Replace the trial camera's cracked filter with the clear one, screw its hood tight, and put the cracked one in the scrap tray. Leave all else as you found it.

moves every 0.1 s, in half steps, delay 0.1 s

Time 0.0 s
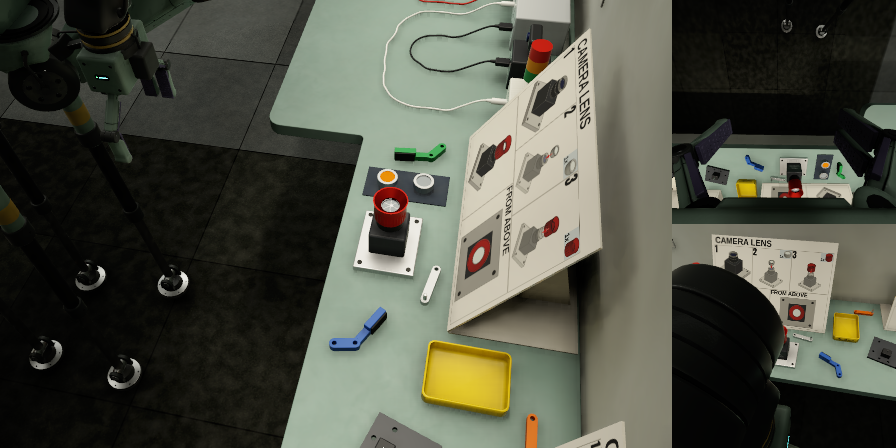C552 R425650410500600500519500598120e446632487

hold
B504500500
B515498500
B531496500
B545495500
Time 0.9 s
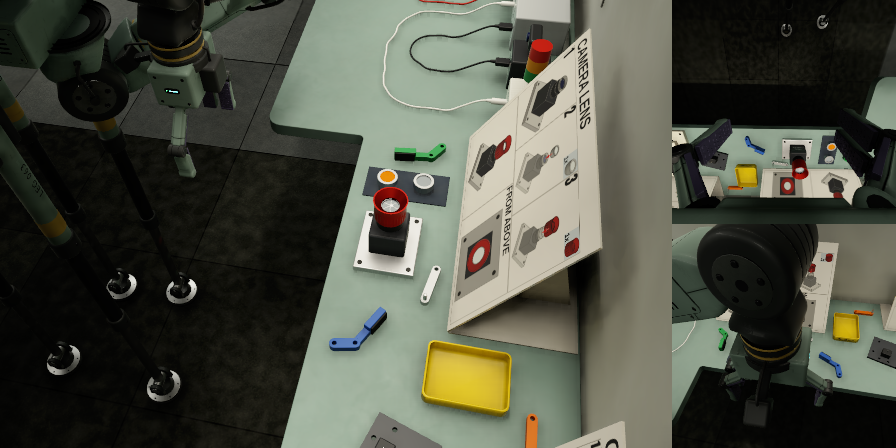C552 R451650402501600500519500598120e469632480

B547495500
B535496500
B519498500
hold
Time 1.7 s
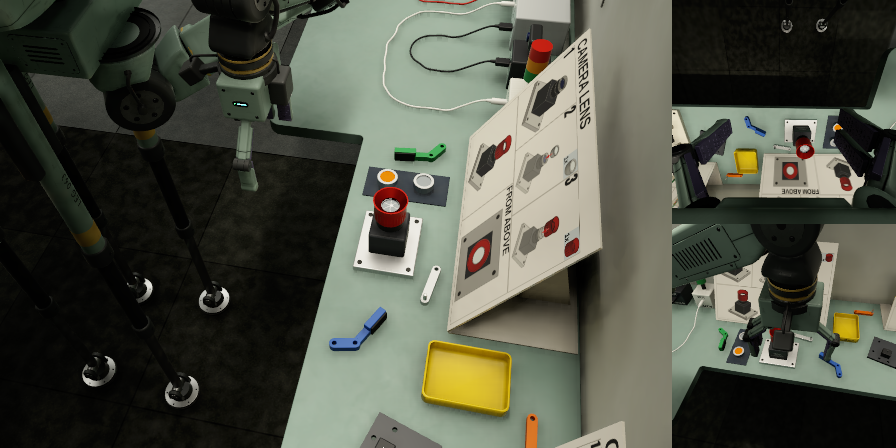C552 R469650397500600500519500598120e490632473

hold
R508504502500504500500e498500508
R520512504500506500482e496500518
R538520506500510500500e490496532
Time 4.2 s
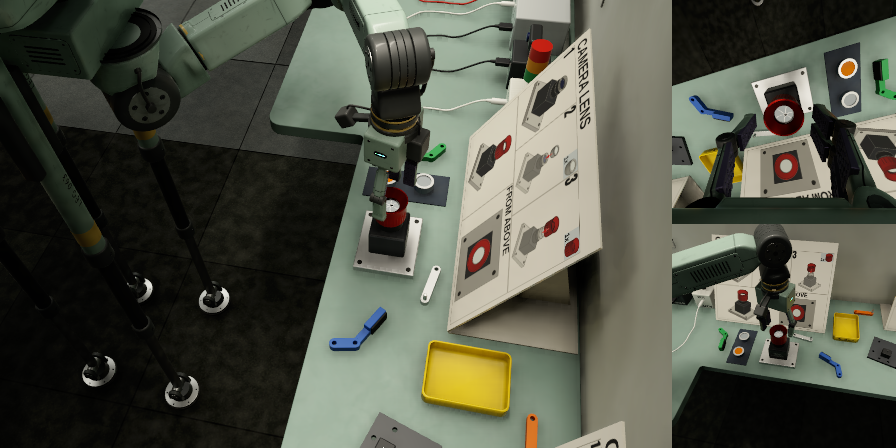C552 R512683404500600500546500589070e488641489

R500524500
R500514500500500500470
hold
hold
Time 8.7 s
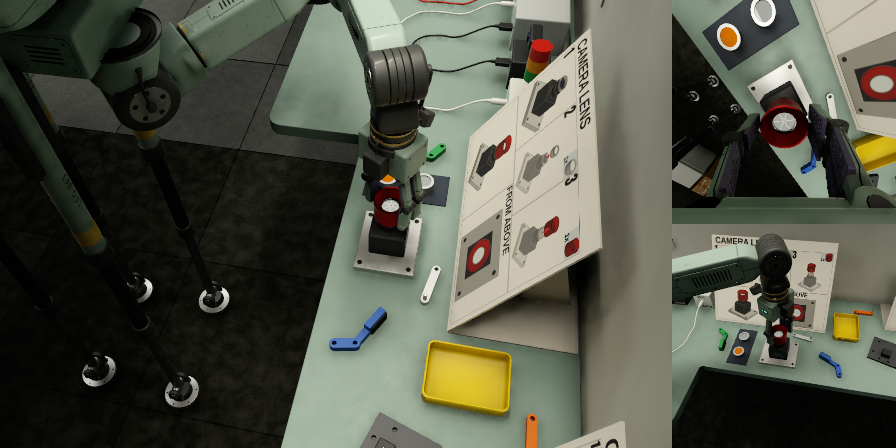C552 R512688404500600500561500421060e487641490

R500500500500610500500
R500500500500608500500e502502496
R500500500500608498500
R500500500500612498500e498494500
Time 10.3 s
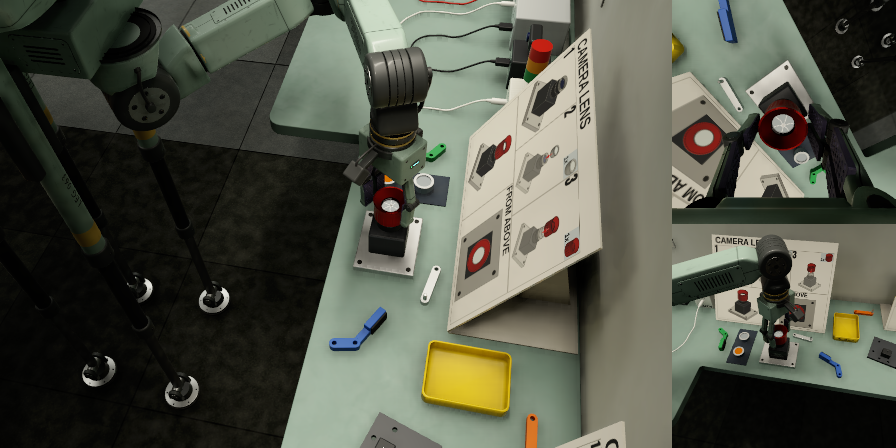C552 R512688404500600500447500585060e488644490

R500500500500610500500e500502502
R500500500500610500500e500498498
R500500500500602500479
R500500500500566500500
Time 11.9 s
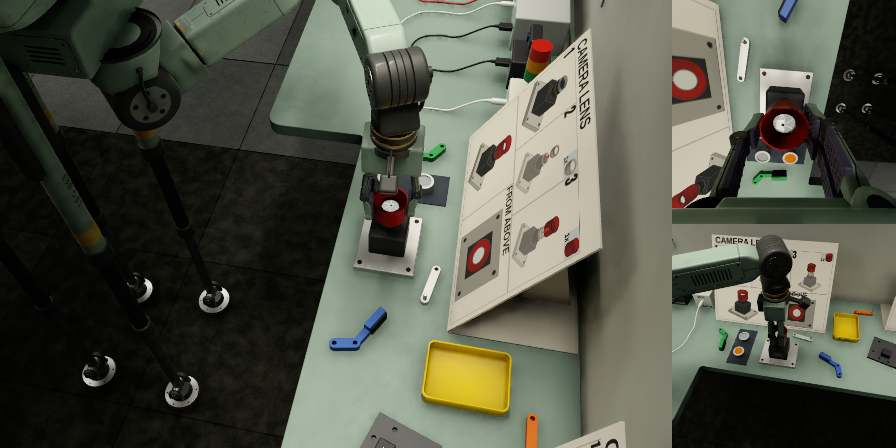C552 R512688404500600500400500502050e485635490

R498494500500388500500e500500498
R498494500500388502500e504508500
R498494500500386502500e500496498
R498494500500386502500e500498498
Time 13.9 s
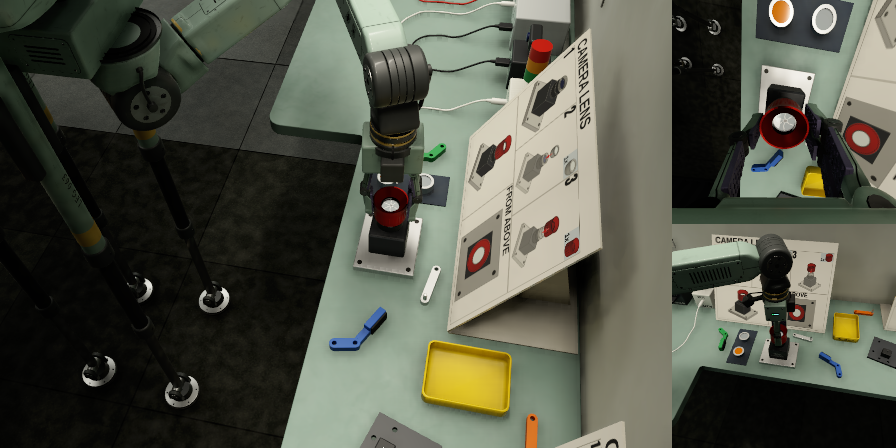C552 R512687404501600500600499494054e483631490

R500504500500588500500
R500502500500608500500
R498502500500614500500e518544498
R498502500500614500500
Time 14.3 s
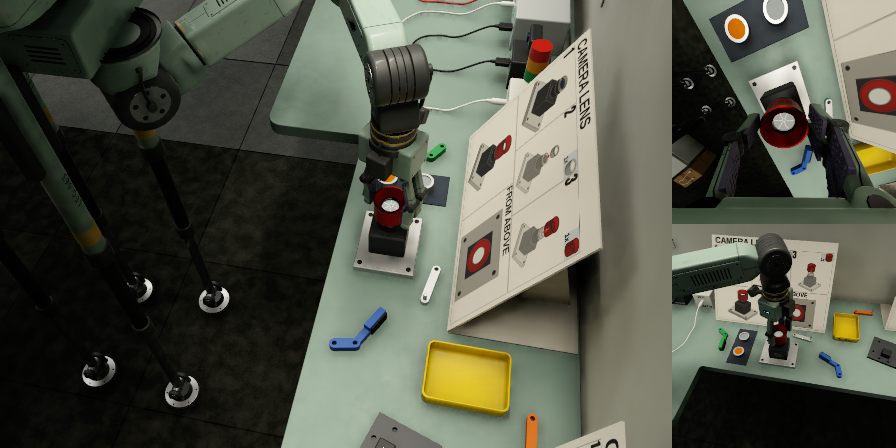C552 R512687404500600499577500436061e485636490

R500502500502612500500
R500500500500612498500
R500500500500612498500e502506500
R500500502500610500500
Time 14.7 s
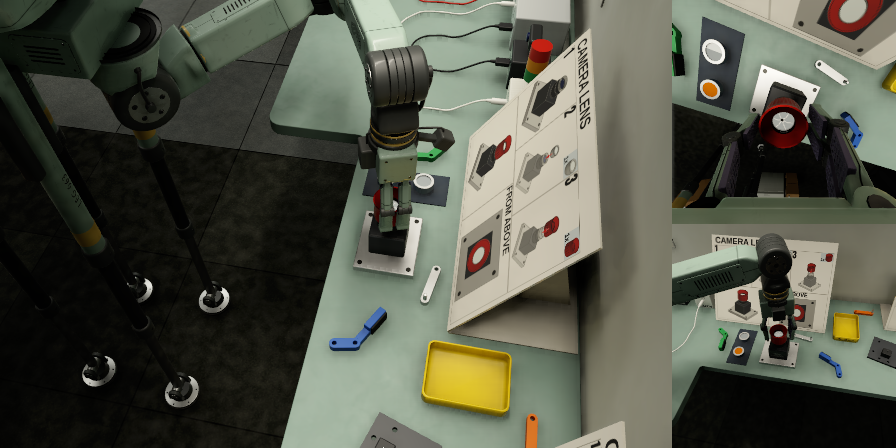C552 R512687404500600499504499400061e488644490

R500500500500612500500e498494500
R500502500500614500500e498494500
R500500500500612498500
R500500500500612500500e500498500
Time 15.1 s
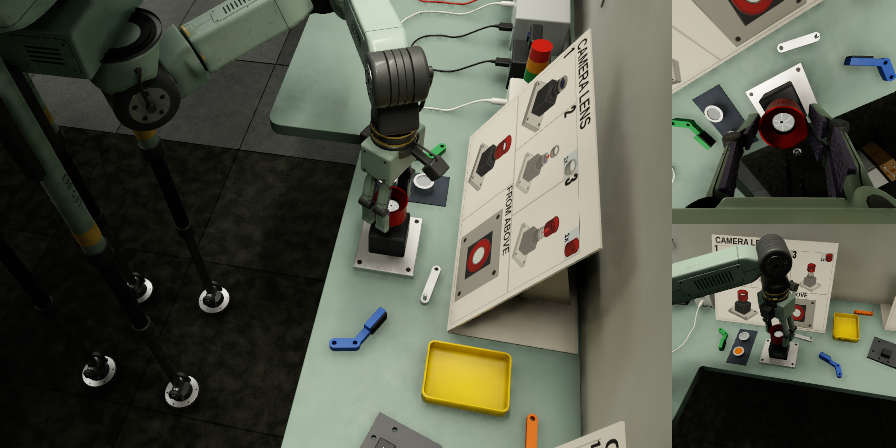C552 R512688404500600500430500429061e488643490

R500502500500614500500e498496502
R500500500500614500500e500502502
R500500500498614500500e498498502
R502500500498614500500
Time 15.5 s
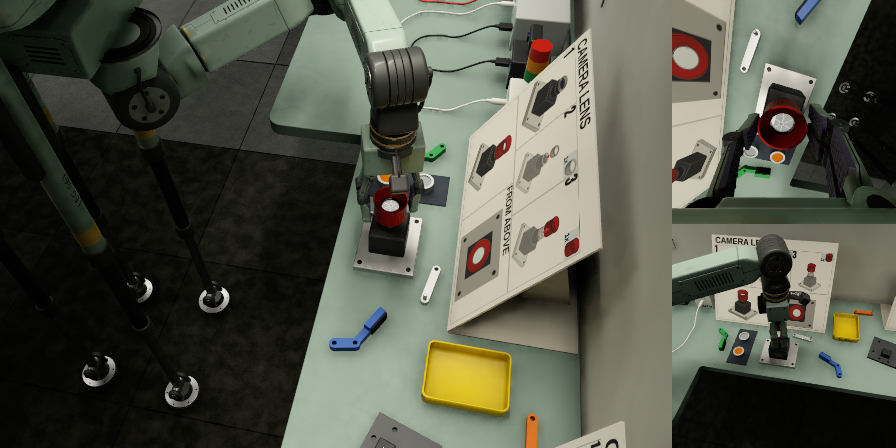C552 R512688404500600500400500504061e488644490

R500500500500612498500e500500500
R500500500500612498500e498496502
R500500500500614500500
R500500500500612500500e500500500
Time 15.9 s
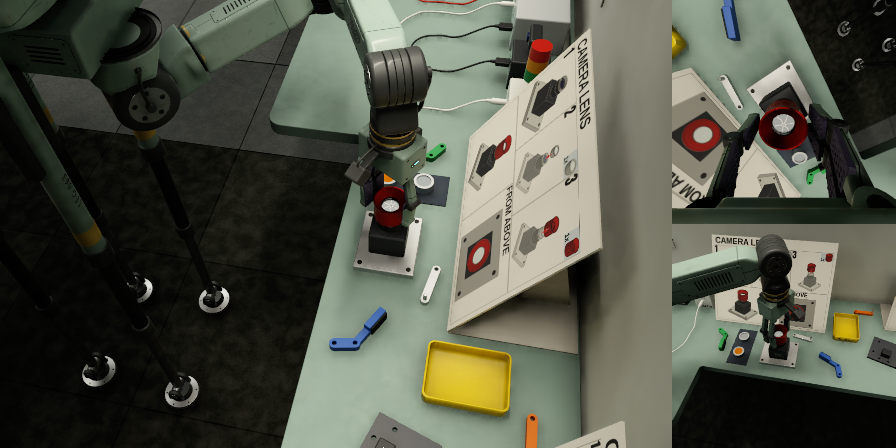C552 R512688404500600500444500583061e488645490

R500502498500610500500e498494502
R500500500500610500500e502504498
R500500500500606500479e498496502
R500500500500570500500
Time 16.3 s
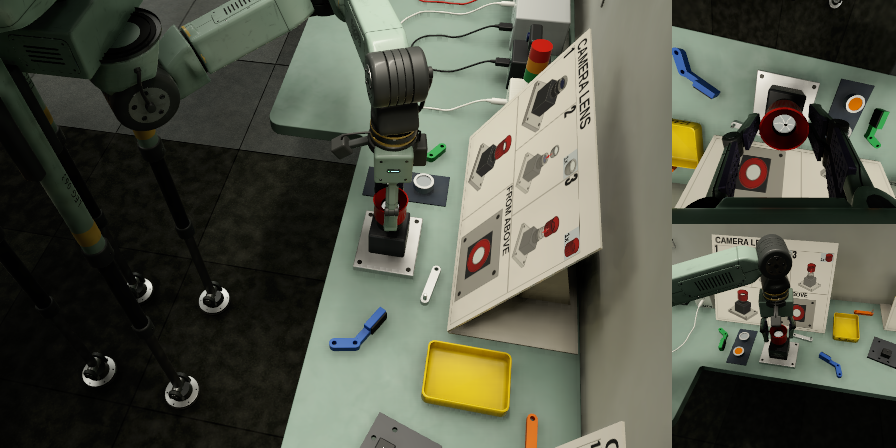C552 R512688404500600500511500599061e488645490

R500500500500518500500
R500500500500458500500
R500500500500412500500
R500500500500390500500e486462502
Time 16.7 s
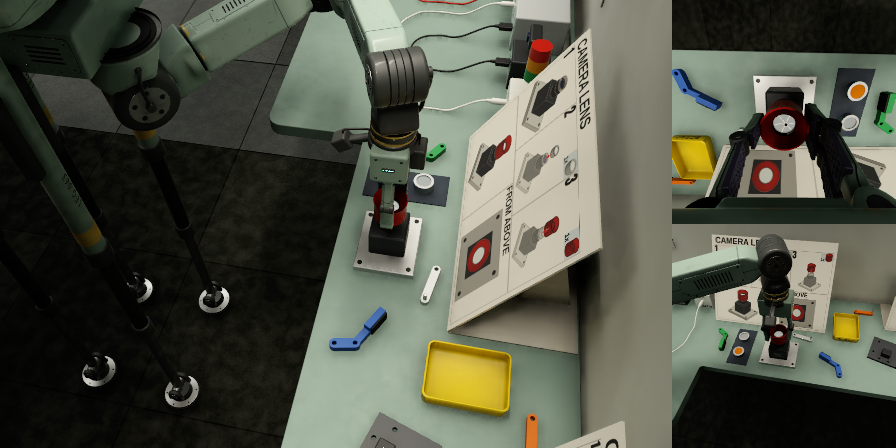C552 R512688404500600500500500600050e487641490

R500498500500386500500
R500496500500388500500
R500496500500386500500e494486500
R500496502500386502500
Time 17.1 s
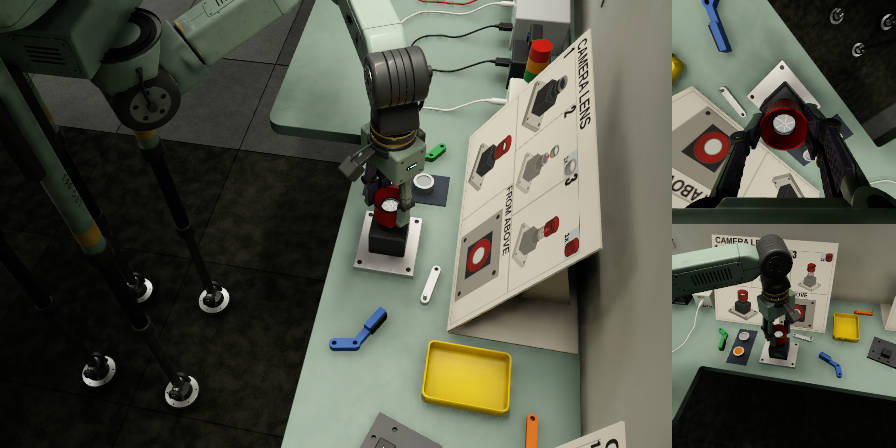C552 R512688404500600500426500567050e485635490

R500496502500386502500e502504500
R498496502500386502500e500498498
R498496502500388502500e504506498
R498496502500386502500e500498498
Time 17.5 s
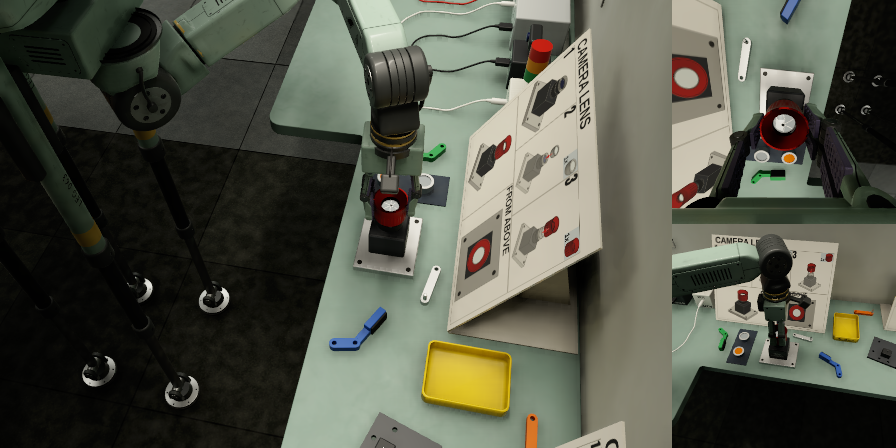C552 R512688404501600500400501501050e484634490

R498496502500384502500e500500498
R498496502500388502500e500498498
R496496502500386502500e502506500
R496496500500386502500e502504500
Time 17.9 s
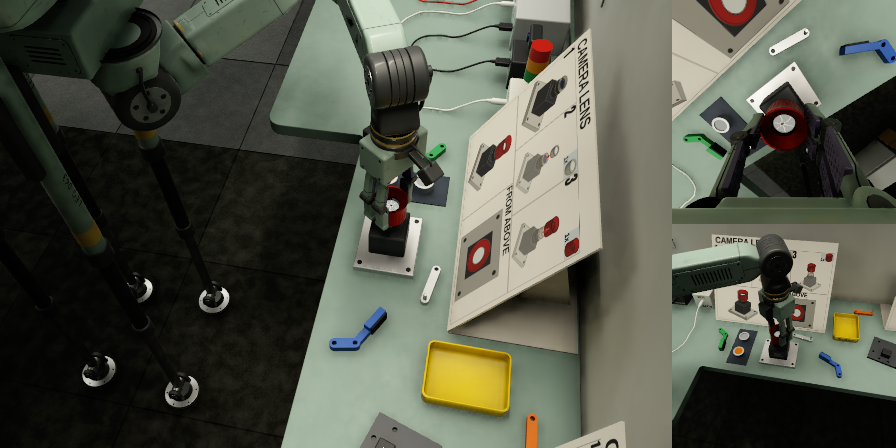C552 R512688404501600500432501426050e485634490

R496496500500386502500e498494500
R496496500500386502500e498496502
R496496500498388502500e498500502
R496496500500388500500e502508502
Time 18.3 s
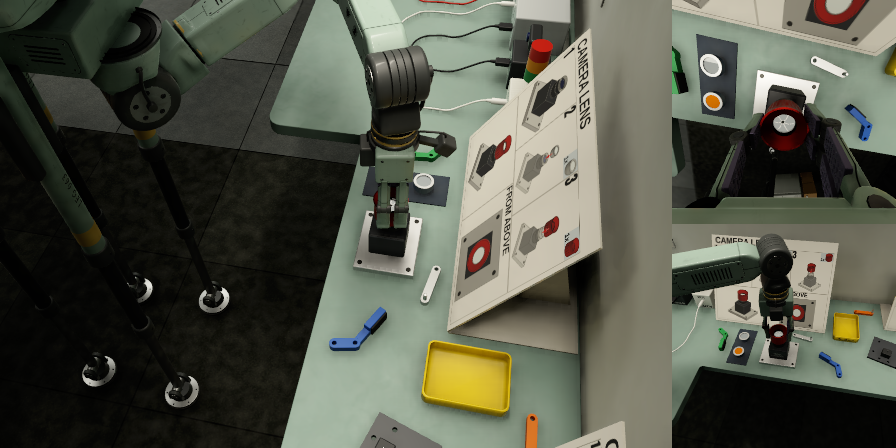C552 R512688404500600500519500402050e484634490

R496496500500386500500e502504500
R496496498500388500500e504506498
R498496498500386500500
R498496498500386500500
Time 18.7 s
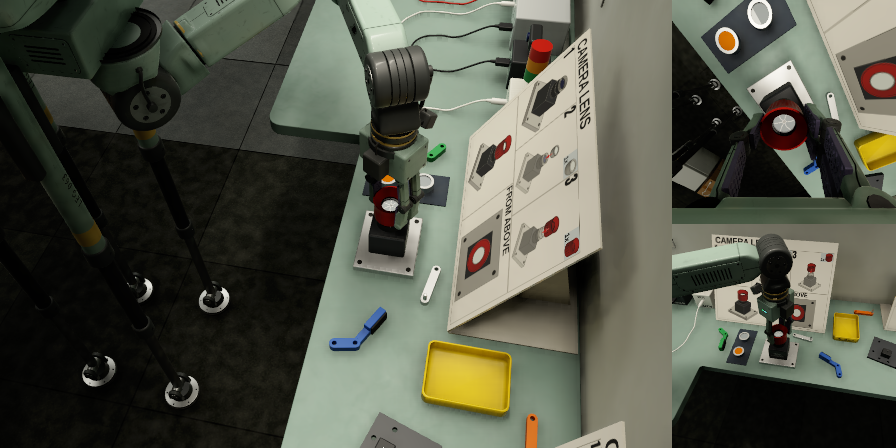C552 R512688405500600500586500449049e484634490

R498496498500396500500e484464498
R498496498500434500500
R498496498500474500500
hold
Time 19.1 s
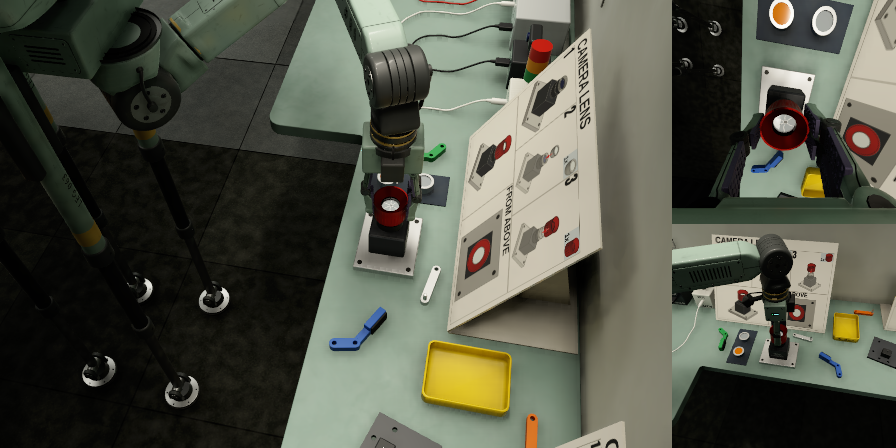C552 R512688405500600500600500496050e482629490

hold
R498496498500502500515
R498496498500510500511
R498496498500548500500
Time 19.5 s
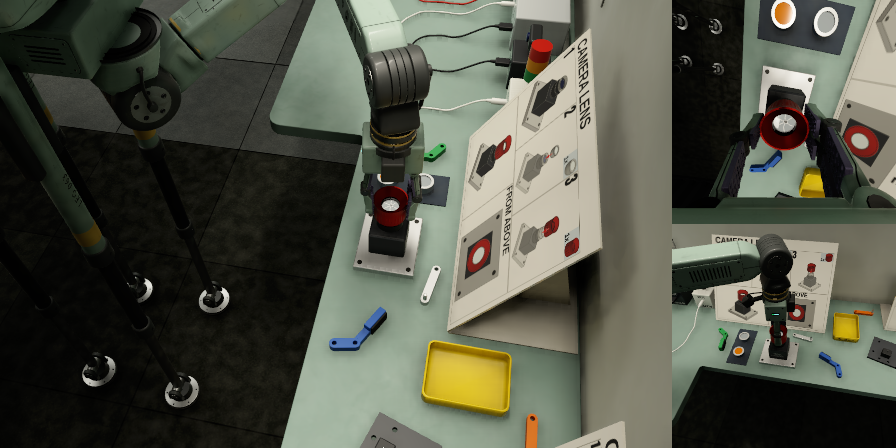C552 R512687404500600500600500494055e482629490

R500500500500588500500
R502502500500610500500
R500500500500612500500e518546502
R500500500500614500500
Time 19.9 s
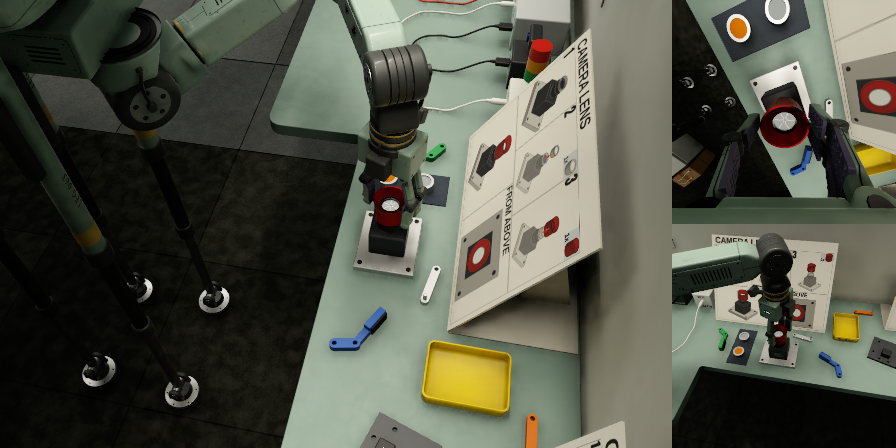C552 R512687404500600500578500437061e484634490

R500502500500612500500
R500502500500614500500
R500502500500612500500
R500500500500612500500e502504500
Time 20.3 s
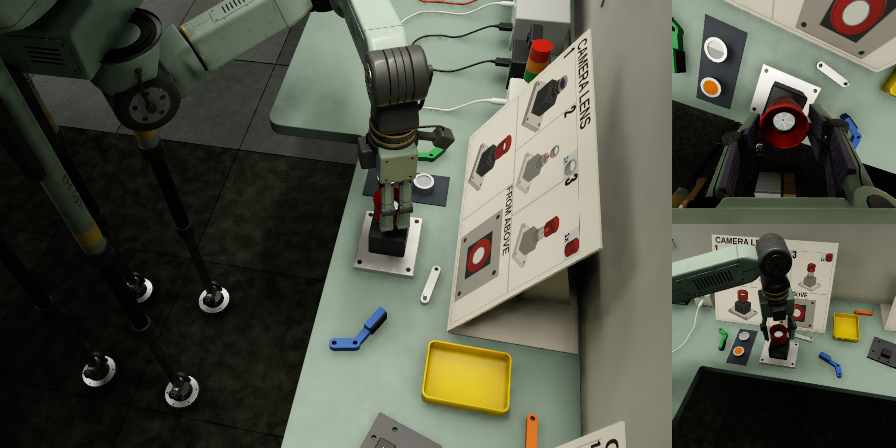C552 R512687404500600500506500400061e488643490

R500500500500612498500
R500500500500614498500e500496498
R500502500500612500500e498496502
R502500500500612500500e500498498
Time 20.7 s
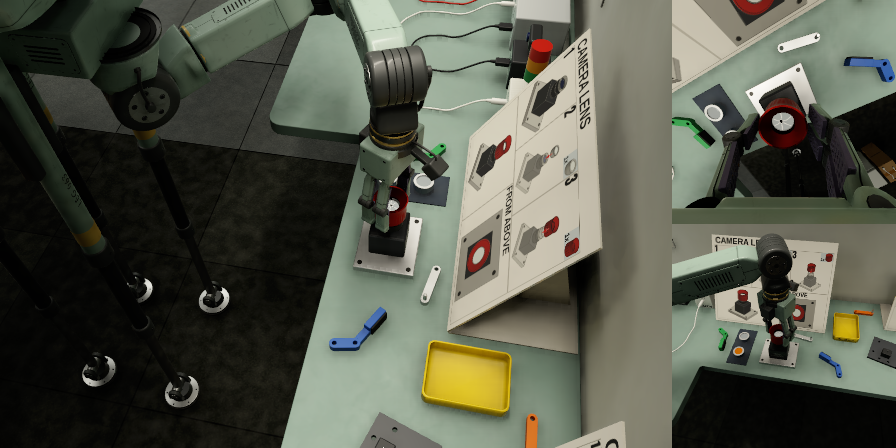C552 R512688404500600500424500435061e488644490

R500500500500614500500e498494500
R500500500500614500500
R500500500498614500500e500500500
R500500500498612500500e498496502
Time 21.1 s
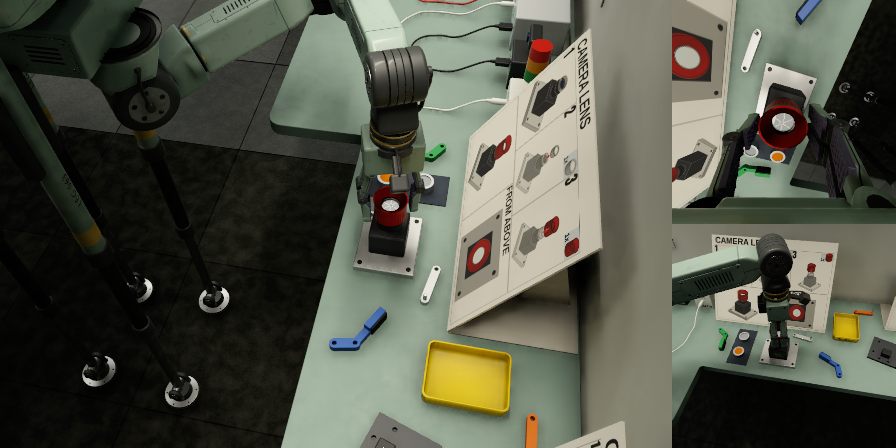C552 R512687404500600500400500503061e488644490

R500500500500612500500
R500500500500610500500e500498498
R500502500500614500500e498496502
R500500500500612498500e500504502
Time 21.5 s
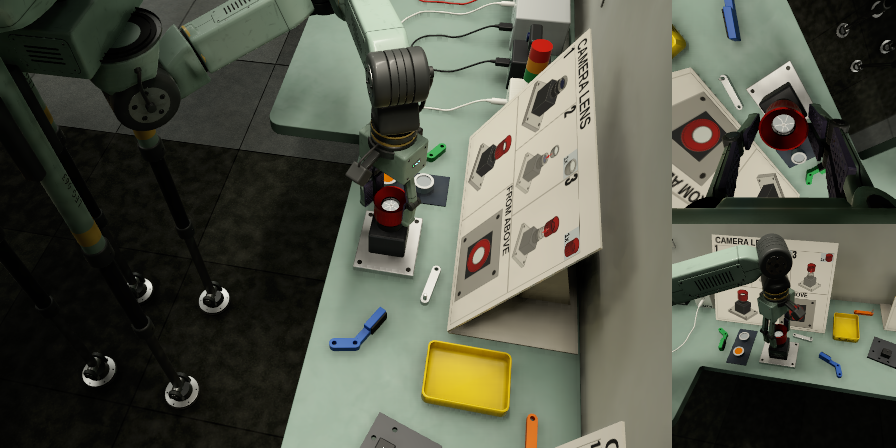C552 R512688404500600500434500575061e488644490

R500500500500614500500e500500500
R500502500500614500500
R500500500500606500479e502504500
R500500498500568500500
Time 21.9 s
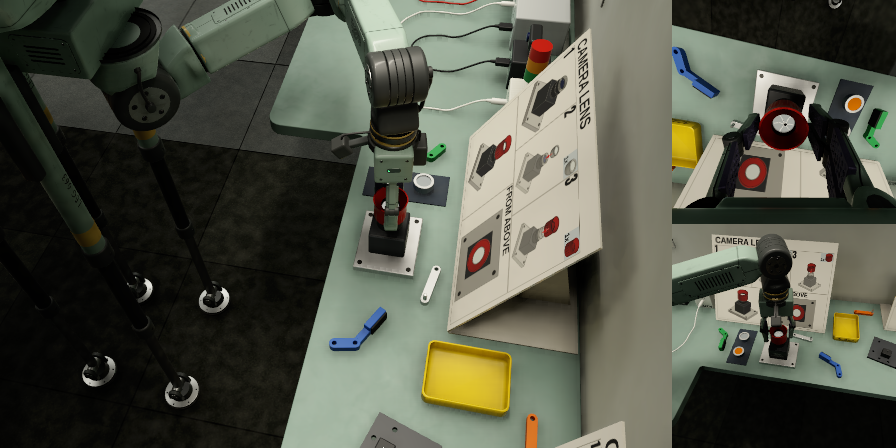C552 R512688404500600500519500598061e489645490

R500500500500520500500
R500500500500460500500e492482504
R500500500500412500500
R500500500500388500500
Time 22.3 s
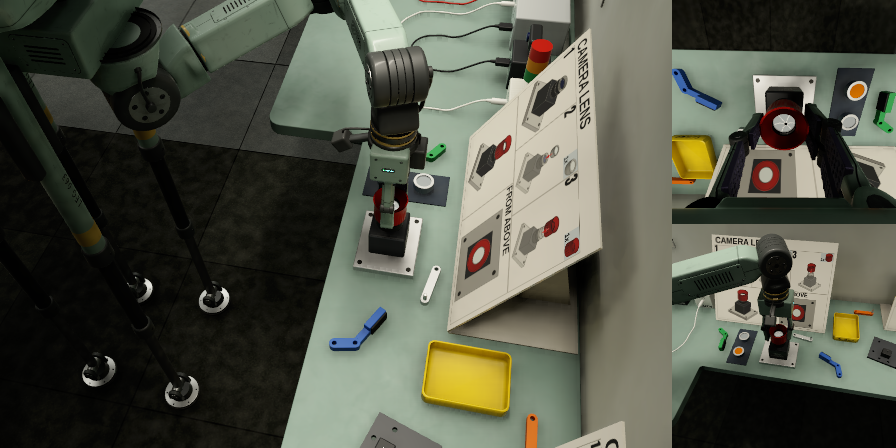C552 R512688404500600500510500600050e488643490

R500498500500386500500
R500496500500388500500
R500496500500388500500e492478500
R500496500500388500500e496490500
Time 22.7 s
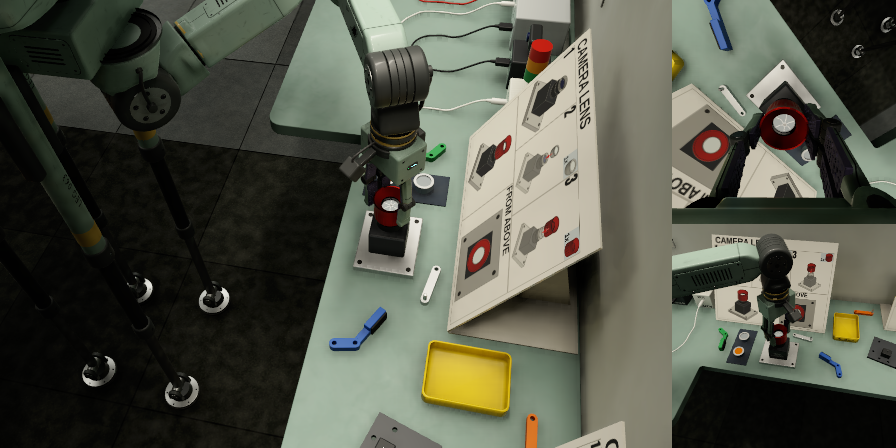C552 R512688404500600500425500566050e485635490

R498496500500388500500e500500500
R498496500500388500500e500500500
R498496500500386502500e498494500
R498496502500386502500e500500500
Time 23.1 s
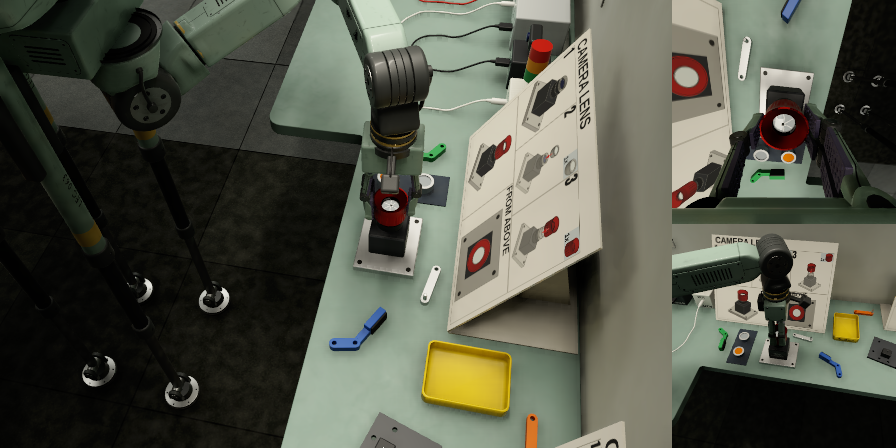C552 R512688404500600500400500500050e485635490

R498496500500386500500e500500500
R498496500500388500500e502504500
R498496500500386500500
R498496500500386500500e500500500
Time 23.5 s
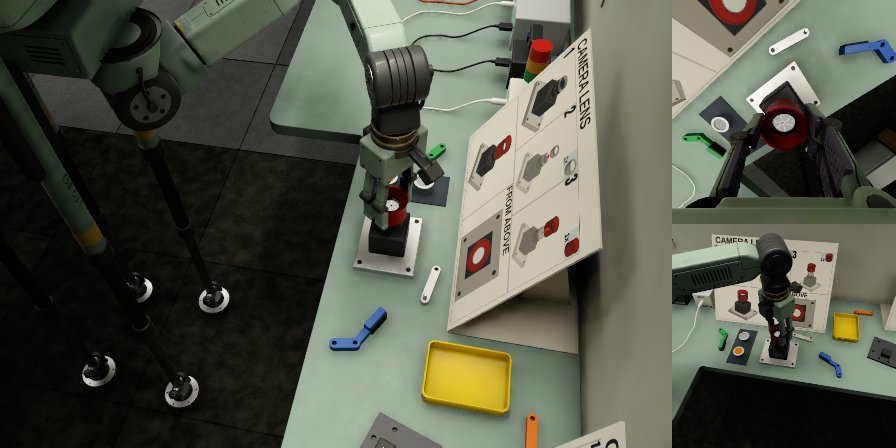C552 R512687404500600500441500419050e484634490

R498496500500386500500e500500500
R498496500500388502500e504508500
R498496500500386502500e500500500
R498496500500386500500e500500500
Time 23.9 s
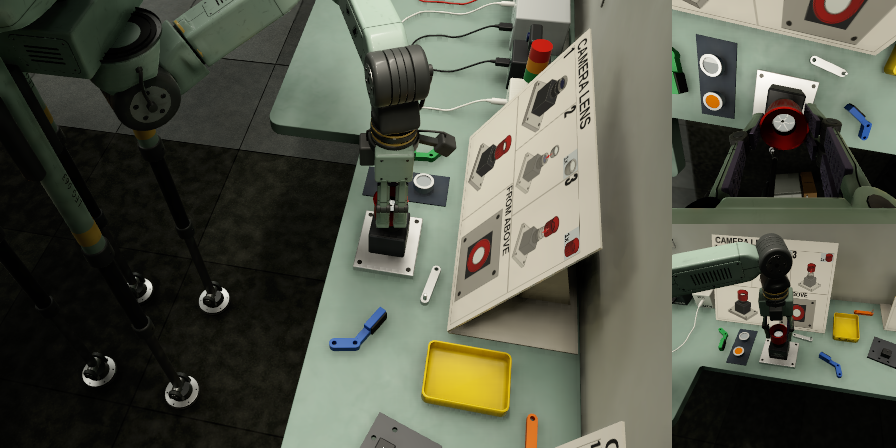C552 R512687404500600500509500400050e485635490

R498496500500386500500e498496500
R498496500500386500500e500502500
R498498500500386502500e500502500
R500500500500388502500
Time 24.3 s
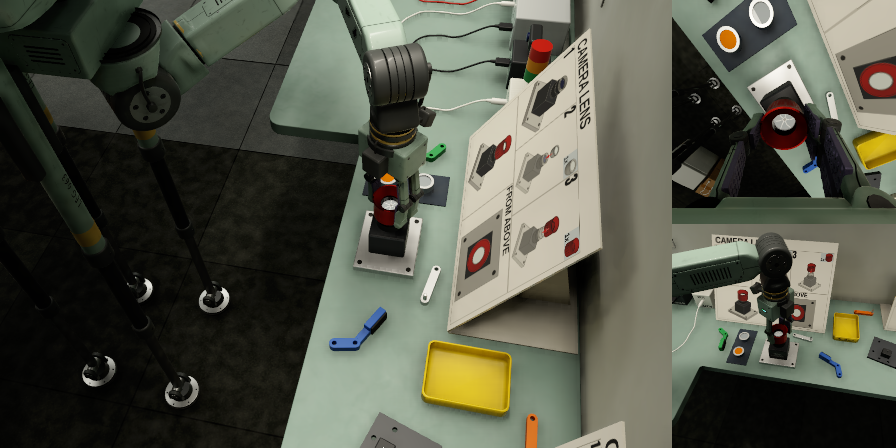C552 R512687404500600500586500449050e485635490

R500500500500394500500
R500500500500434500500
R500500500500474500500
hold
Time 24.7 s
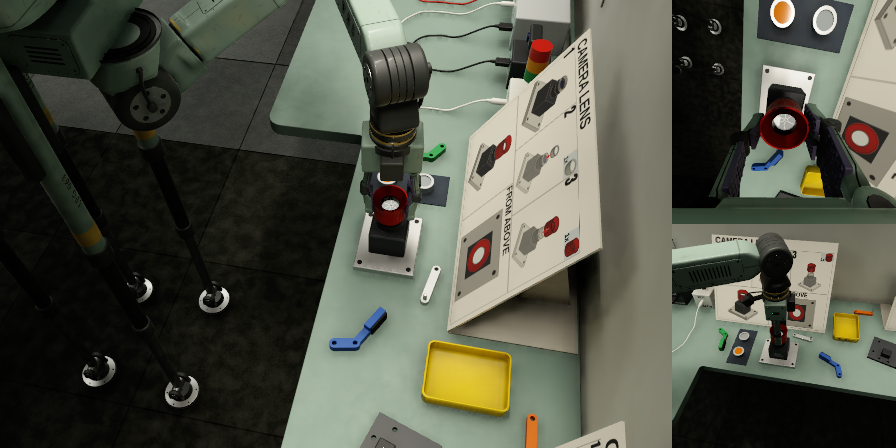C552 R512687404500600500600500497050e482630490

hold
R500486500e502502500
R500474500
R498462500500506500500
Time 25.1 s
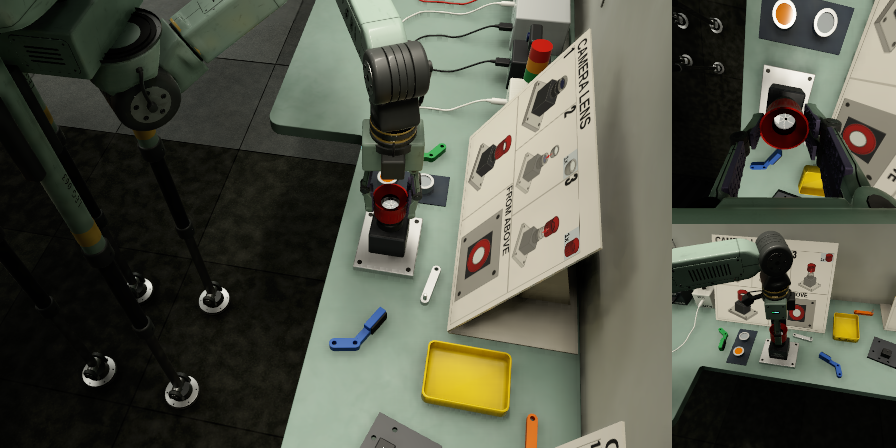C552 R512685404500600500600500497050e482630490

R496456494500514500500
R484460476500534500500
R468472456500556500500
R451494434500574500500
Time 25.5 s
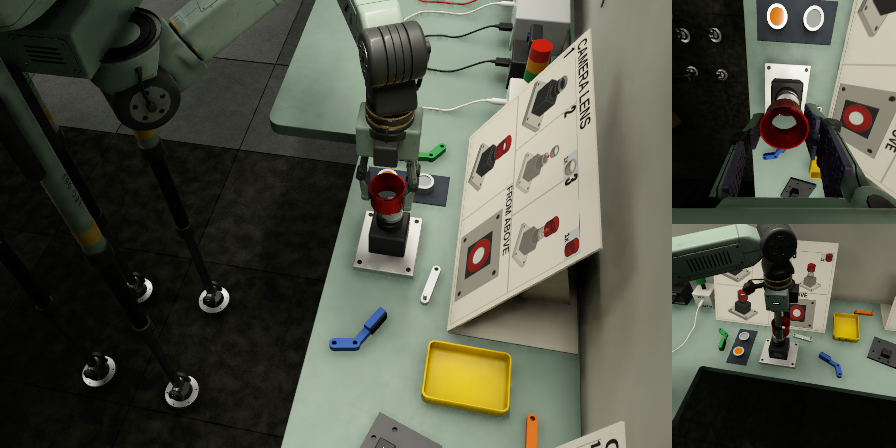C552 R508677399500600500596500473050e483628486

R441516421500582500500
R445548426500584500500e539540440
R455574440500584500500e538556450
R468584460500586500500e534566466
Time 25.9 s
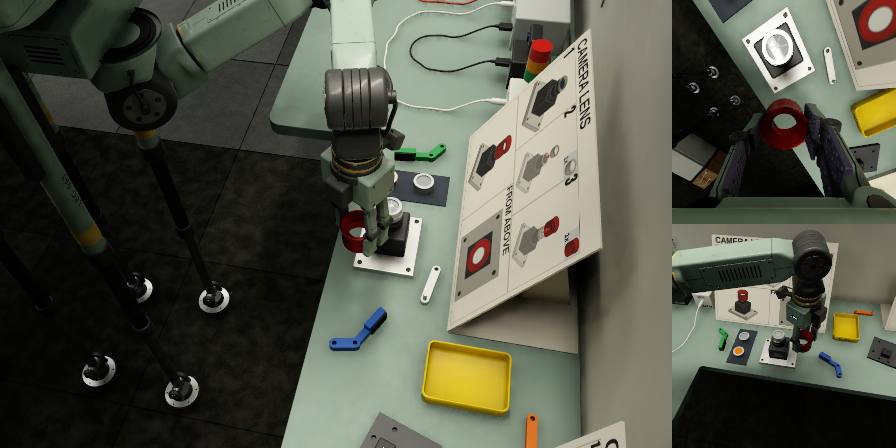C552 R498685384500600501564500423050e491635474

R480576476498584500500
R492556490498570500500
R498534496498552500500
R498518500500530500500
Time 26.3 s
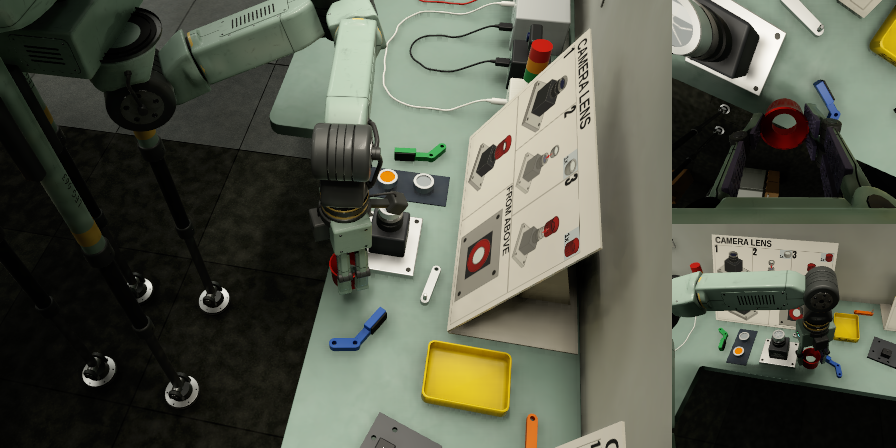C552 R495697381500600500521500402050e495644471

R500506500
hold
hold
R500516500
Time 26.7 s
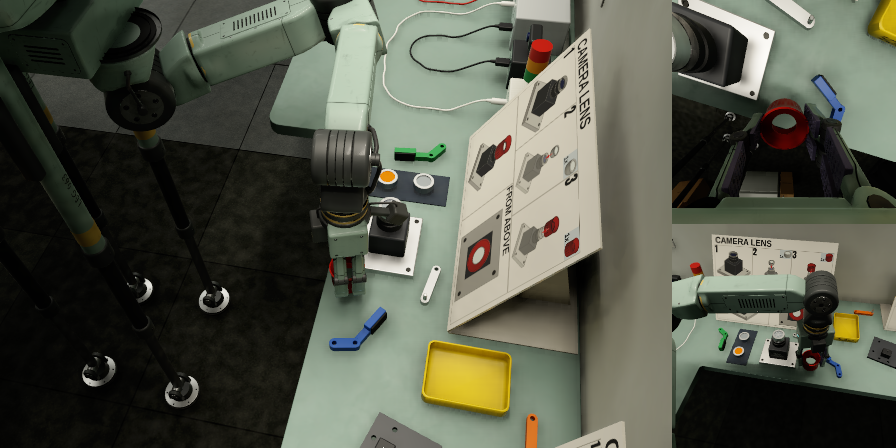C552 R495699381500600500513500401050e495646471

R500532500
R498544500
R500542500
R500534500
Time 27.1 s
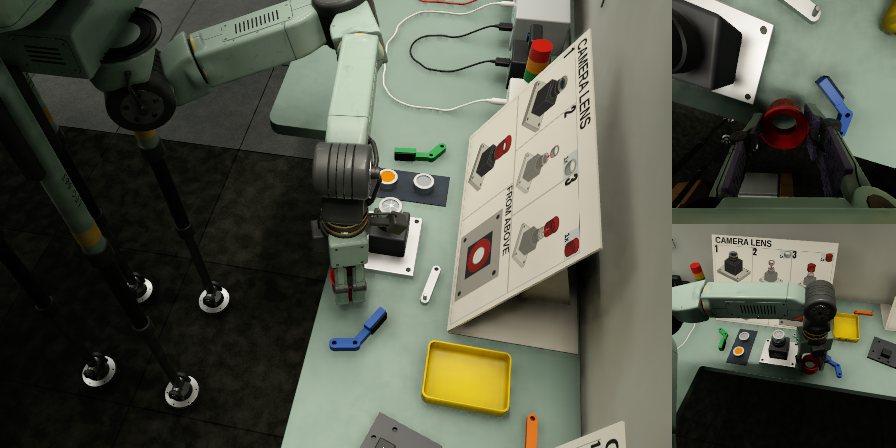C552 R495706381500600500513500401050e496648471

R500520500500500500515
R500508500
R500502500498498500500
hold
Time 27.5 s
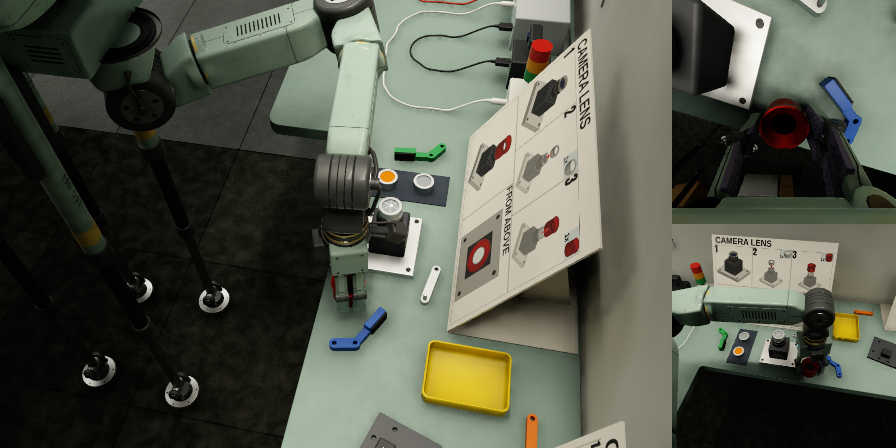C552 R495709381500600500513500401060e496651471

hold
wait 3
R500490500
R500478500
R500460500500506500500
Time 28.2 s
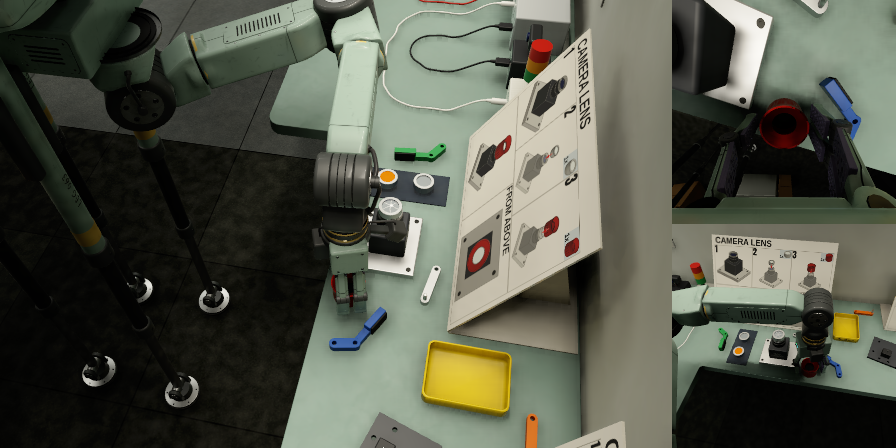C552 R495708381500600499514499401065e496650472

R502444502500516500489
R506426510502534500500
R514414520500554500500e494484506
R526418534500568500500e492490522
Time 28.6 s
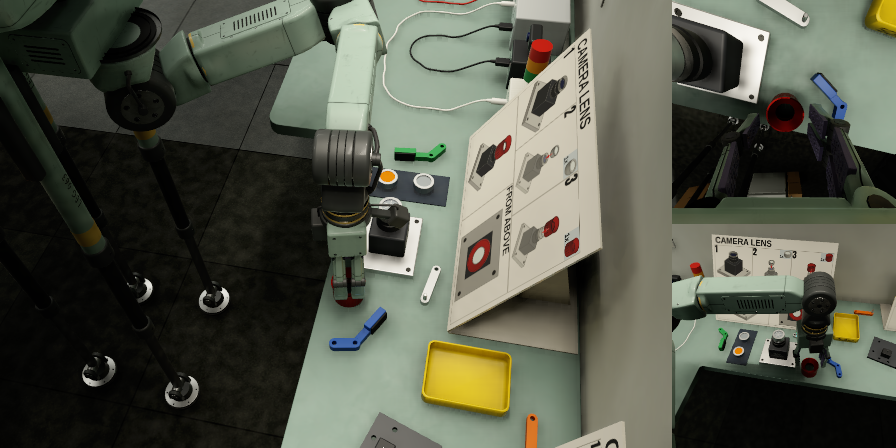C552 R496697382500600500501500400058e495645472

R538428548500576500500e482472538
R549448562500582500500e480478548
R553470570500580500500e476480556
R549488566502580500500e480494552
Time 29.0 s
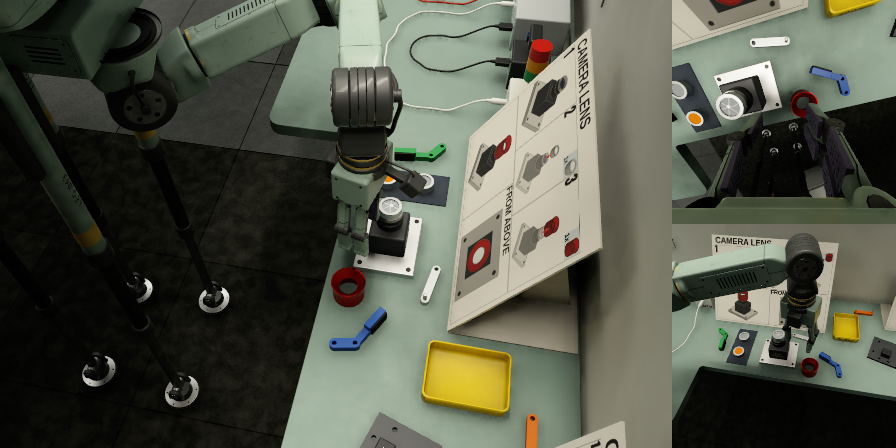C552 R503682391500600499450499414054e492641479

R542496554500578498500e482496542
R526502534500566500500e486494528
R516504520502550500500e492496516
R506502508502528498500
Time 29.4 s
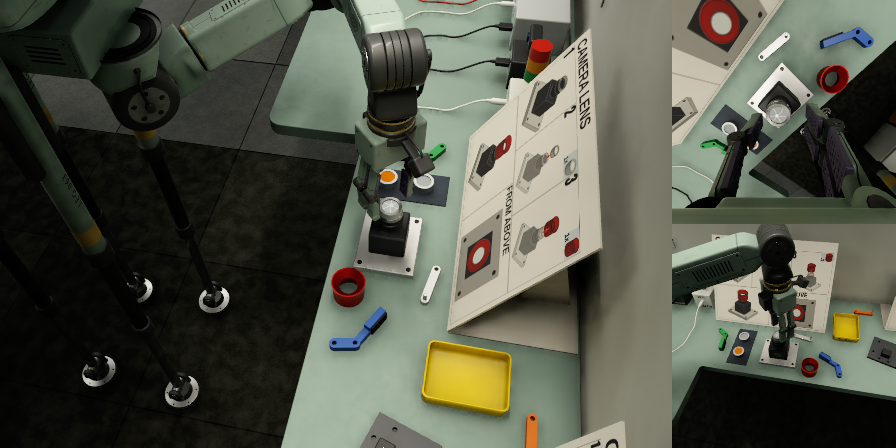C552 R511680403500600499412499453054e488640488

R502502502
R500500500500500500500
hold
R500502500
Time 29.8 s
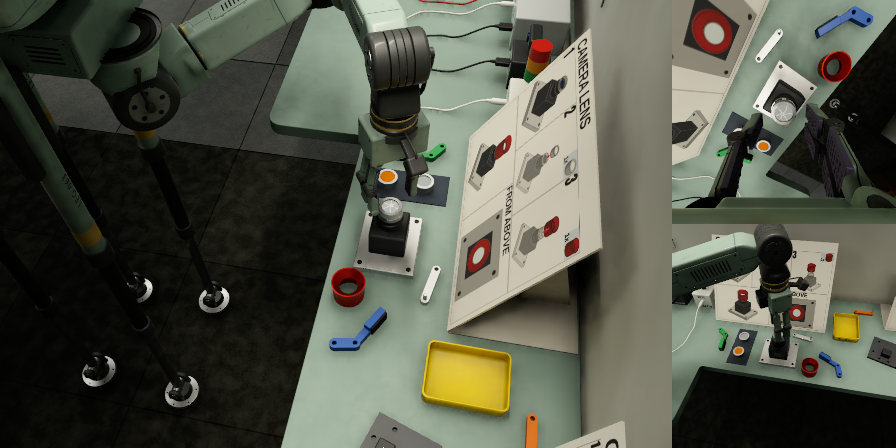C552 R512681404500600500407500464054e487640489

R500512498
R500520498
R500526500
R500526500500500500492
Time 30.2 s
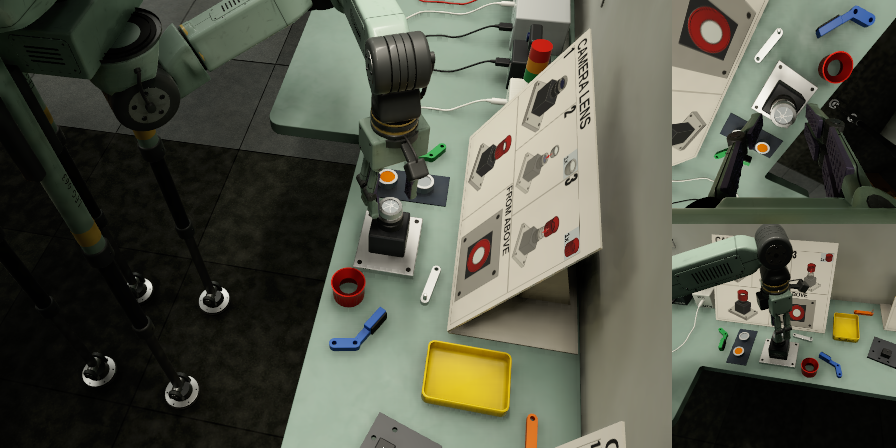C552 R512683404500600500407500464054e488641489

R500522500
R500514500500500500470
hold
hold
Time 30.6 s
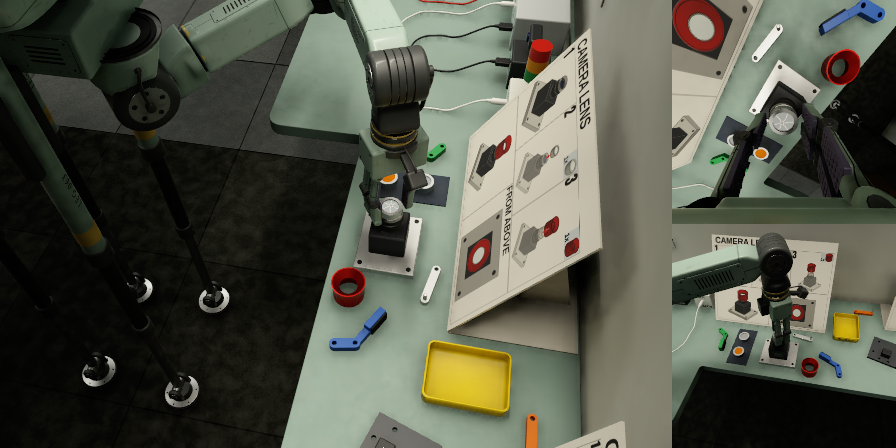C552 R512687404500600500407500464040e488643490

R500500500
hold
hold
R500490500
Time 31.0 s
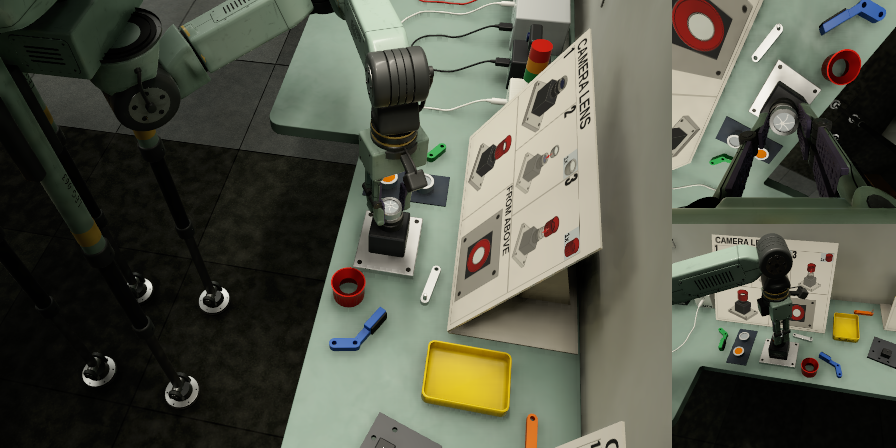C552 R512687404500600500407500464035e488643490

R500480498
R502478488500504500500
R506484474500510500500
R512492450500516500500
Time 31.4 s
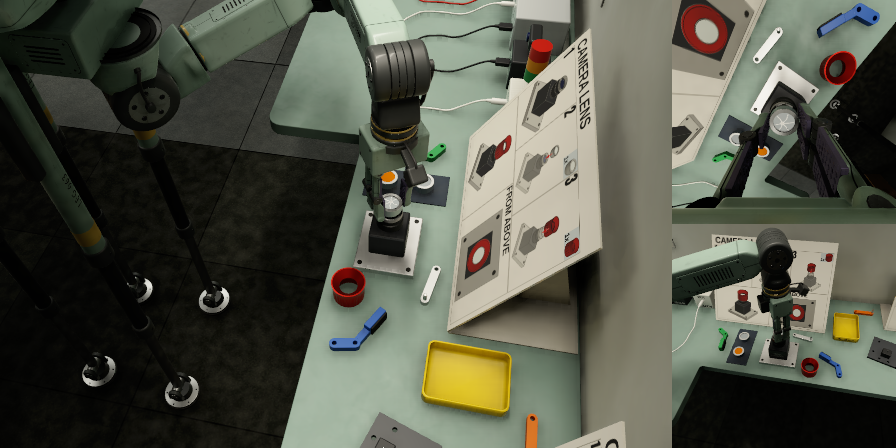C552 R512684403500600500406500466035e489642487

R517498426500520500500
R521504406500522500500
R523508398500522498500
R525512394498522498500
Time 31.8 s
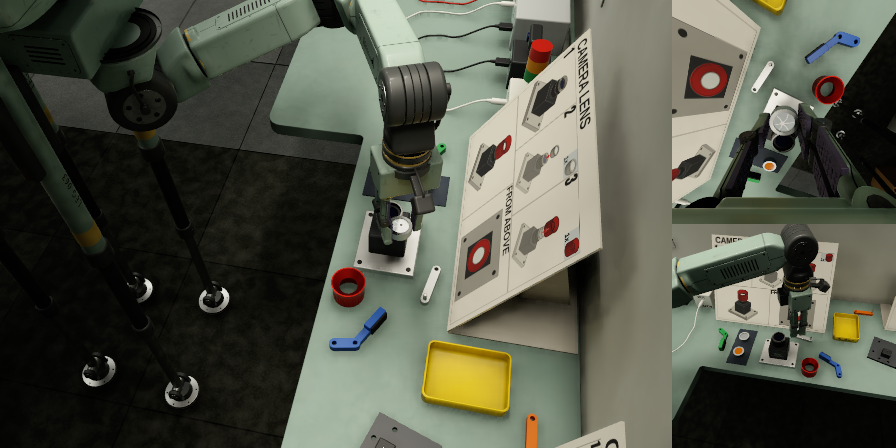C552 R516684386499600501402499480035e495642468

R527516392498524498500
R533522396498522498500
R539526398498522498500
R547532404498522498500
